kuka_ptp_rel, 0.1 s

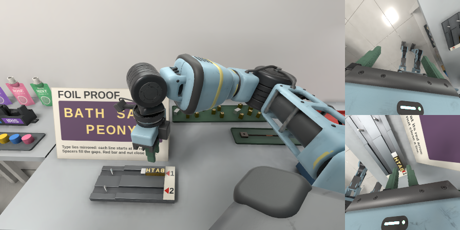R joints 117 47 -77 118 91 -99 34, 453 -197 898, 0 1 -100, 59 -80 -1, 23. L joints 157 48 -85 115 126 -107 74, 381 210 1106, -1 0 -100, 0 -100 0, 110. Torso joints 337. Base. Head -40 38. Camera 203 -55 1250, 60 -51 -61, -64 -76 0

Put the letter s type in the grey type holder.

R: PTP_REL {A1 1.69, A2 4.17, A3 0.35, A4 0.93, A5 2.13, A6 -0.61, A7 5.81}
L: PTP_REL {A1 -0.07, A2 0.05, A3 -0.03, A4 0.01, A5 -0.06, A6 0.03, A7 -0.06}
